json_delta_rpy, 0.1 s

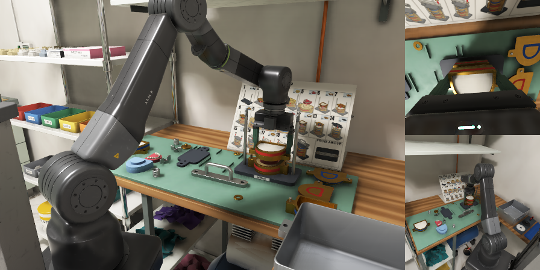R 508 -389 88, 0 0 -100, -33 -95 0, 96. Base. Camera -401 -358 448, 92 20 -33, 20 -98 -2

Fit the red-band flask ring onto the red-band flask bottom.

{"arm": {"position": {"x": -0.6, "y": 0.8, "z": 0.0}, "grip": 0.78}}
